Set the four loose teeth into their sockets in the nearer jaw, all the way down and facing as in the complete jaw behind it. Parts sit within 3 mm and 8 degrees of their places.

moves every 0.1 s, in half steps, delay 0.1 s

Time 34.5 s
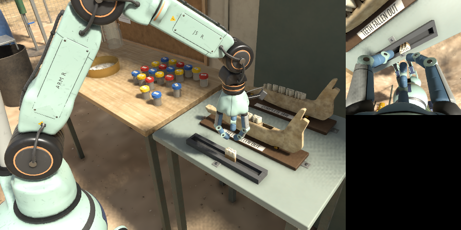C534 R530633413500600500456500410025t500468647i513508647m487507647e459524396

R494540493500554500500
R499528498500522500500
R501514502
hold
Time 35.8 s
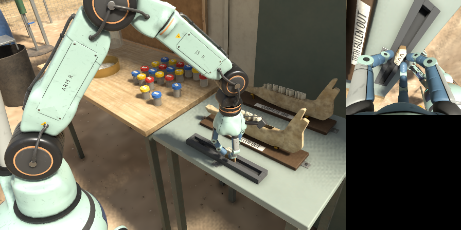C534 R529647412500600500428500431025t500468647i513508647m487507647e465528398

hold
hold
Rt500503501i498498500m503498500
hold
Rt500504501i498498500
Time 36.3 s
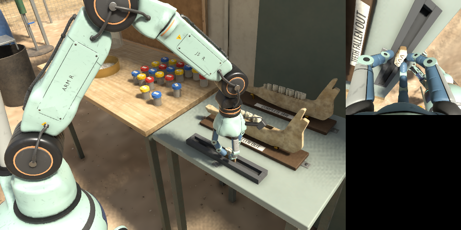C534 R529648412500600500428500431023t500469648i513507647m488507647e465528398

Rt500505500i497499500m503499499
Rt500506500i497499500
Rt500507499i497499500
Rt500507499
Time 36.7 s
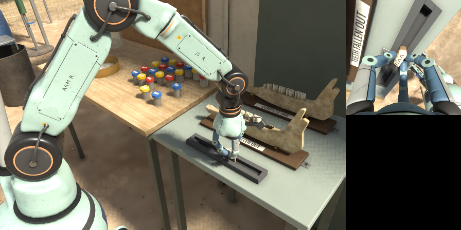C534 R529648412500600500428500431016t500474648i510506647m491506647e465528398

Rt500508498m501498500
Rt500509497i498497499m501497500
Rt500510496i497495498m501495500
Rt500510496i497493497m501494499
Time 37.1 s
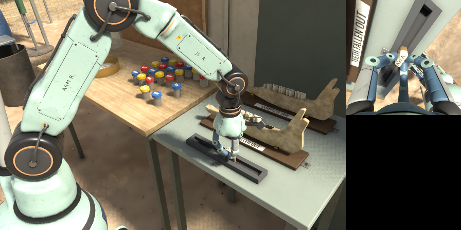C534 R529648412500600500428500431013t500479648i509507647m491507647e465528398

Rm502493498
R500498500t500510496i497493497
R500486500
R502470499500496500500
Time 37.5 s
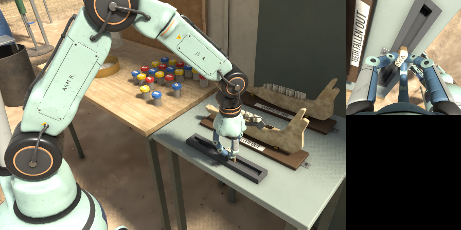C534 R529647412500600500428500431012t500479648i509506647m491506648e465528398

R504452501500476500500
R510442506500452500500
R518446512501428502500
R525458516501412502500
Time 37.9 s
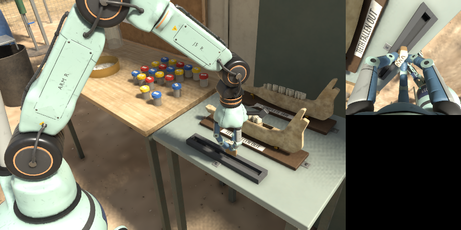C534 R530638413501600500441500419012t500479648i509506647m491506648e461525397

R532468518500406500500
R534470518500402500500
R534472518500404500500
R536472519500404500500
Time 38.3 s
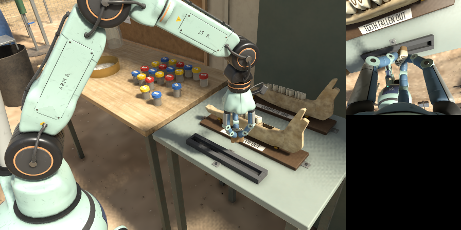C534 R536630416500600500506500400012t500479648i509506647m491506648e462526398

R537474521500406500500
R537474521501404502500
R537476521502404501500
R537478521502402499500
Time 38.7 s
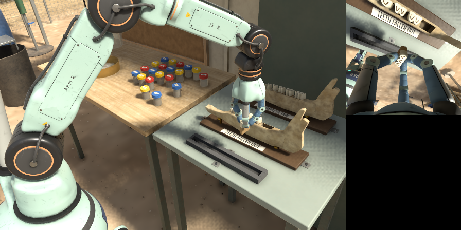C534 R544624421500600499570500428012t500479648i509506647m491506648e466530399

R537478521500404500500
R537478523500404500500
R540482524502404499500
R542486524502404499500
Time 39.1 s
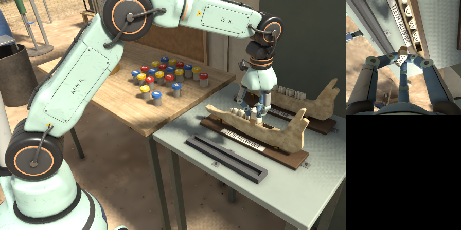C534 R552619425500600500600500493012t500479648i509506647m491506648e472535401

R544496523500406500500
R544506523500412500500
R532524518500438500500
R517538510500468500500
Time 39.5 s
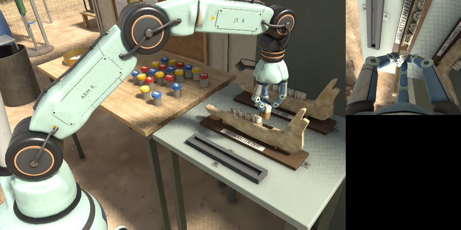C534 R562619431499600500578501563012t500479648i509506647m491506648e481547404

R507538504500488500500
R502526501
R500514500
hold
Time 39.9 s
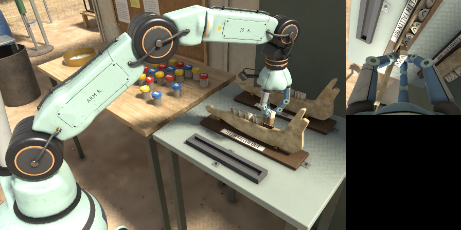C534 R564625432499600499572501570012t500479648i509506647m491506648e483550405

hold
hold
R500500500501500498500
R498504499502498493500
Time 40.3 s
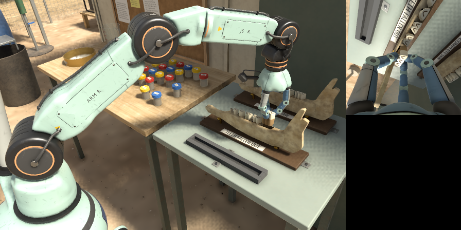C534 R564626432500600500572501570012t500479648i509506647m491506648e483550405

R496508495502496491500
R497510497500496494500
R499512498
R500510500
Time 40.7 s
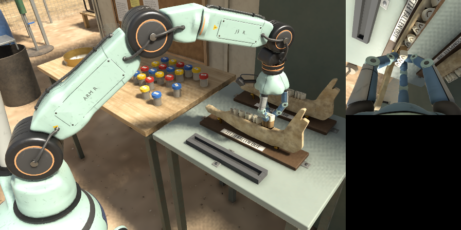C534 R563628431504600501570496571012t500479648i509506647m491506648e480546404

R500510500
R500510500
R500512500
R500512500
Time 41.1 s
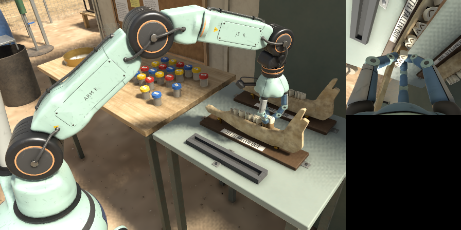C534 R563630431504600501570497571012t500479648i509506647m491506648e481547404

R500510500
R500510500
R500512500
R500512500
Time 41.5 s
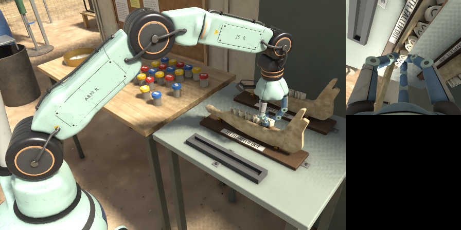C534 R563633431504600501570497571012t500479648i509506647m491506648e481548405

R500510500
R500506500
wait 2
Rt500497499i503501500m497501500
hold
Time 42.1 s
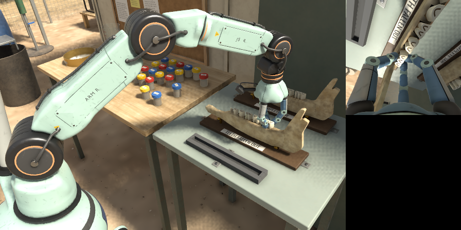C534 R563634431504600501570497571012t500479648i509506647m491506648e481548405

Rt500497499
Rt500496499i503501500m497501500
Rt500496499i502501500m498501500
Rt500494500i501501500m499501500
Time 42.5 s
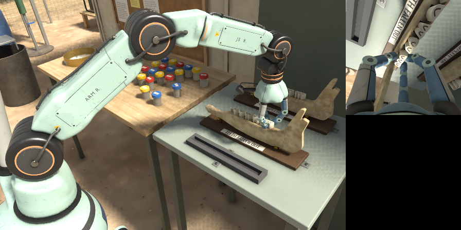C534 R563634431504600501570497571019t500475646i511508647m488507648e481548405

Rt500493501
Rt500494501
Rt500497501
Rt500499500i501499500
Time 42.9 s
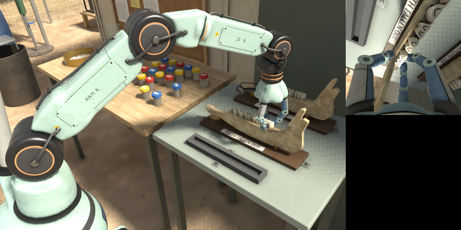C534 R563634431504600501570497571025t500467647i512508647m488508648e481548405

Rt500501500m499500499
hold
hold
R501488502t500499500i517509500m483509500
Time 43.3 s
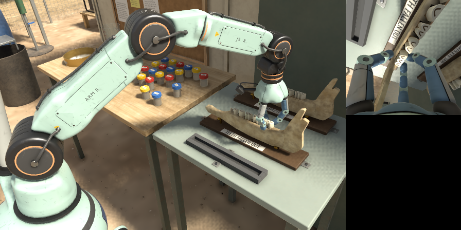C534 R563634431504600501570497571026t500467647i513508647m487508647e481548405

R501470502
R498448501
R493434496
R471430483501500502500m498501500
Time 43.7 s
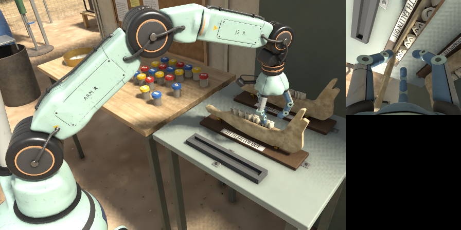C534 R563626431505600501570496571050t500466647i528516647m472516647e480546404

R446434471499500504500
R430440463499500504500
R427452460500500506500
R434462464
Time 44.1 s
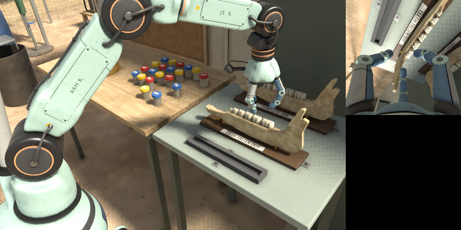C534 R549612424502600501570498571052t500466647i530517647m471517647e467530399

R446472471499500504500
R464482481
R478490489
R490494494
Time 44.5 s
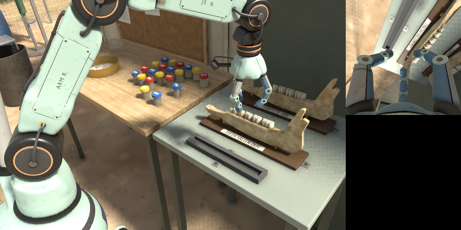C534 R541607420501600501570499571052t500466647i530517647m471517647e460524397

hold
hold
hold
hold
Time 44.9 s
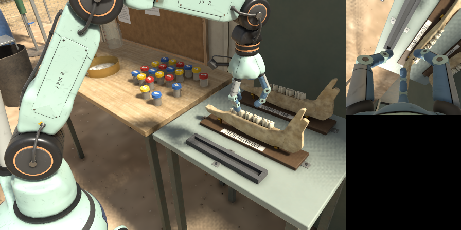C534 R540607419500600500570500571052t500466647i530517647m471517647e459523397

hold
hold
hold
hold
